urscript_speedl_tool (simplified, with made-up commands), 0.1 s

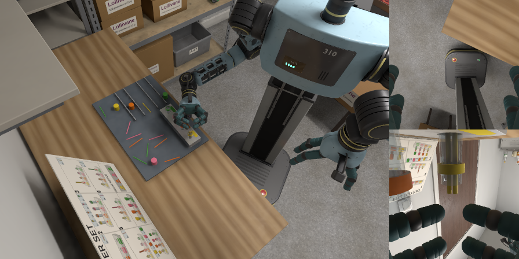R 21 851 537, 6 0 -100, 100 0 6, 15, tips 19 -15 109, 19 15 109, -19 15 109, -19 -15 109. L 334 594 270, 0 100 0, -88 0 47, 112, tips 19 66 131, 19 -66 131, -19 -66 131, -19 66 131. Base. Camera 965, 3 85 53, 100 -4 0

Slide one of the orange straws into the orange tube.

right: speedl(in_tool([-0.012, 0.005, 0.007, 0.00, 0.00, 0.00]), a=5)
right: rq_move(222)
right: set_thumb([0.000, 0.000, 0.000])
right: set_index([0.000, 0.000, 0.000])
right: set_middle([0.000, 0.000, 0.000])
right: set_ring([0.000, 0.000, 0.000])
left: speedl(in_tool([0.000, 0.000, 0.000, 0.00, 0.00, 0.00]), a=5)
left: rq_move(0)
left: set_thumb([0.000, 0.000, 0.000])
left: set_index([0.000, 0.000, 0.000])
left: set_middle([0.000, 0.000, 0.000])
left: set_ring([0.000, 0.000, 0.000])
set_base([0.000, 0.000, 0.00])
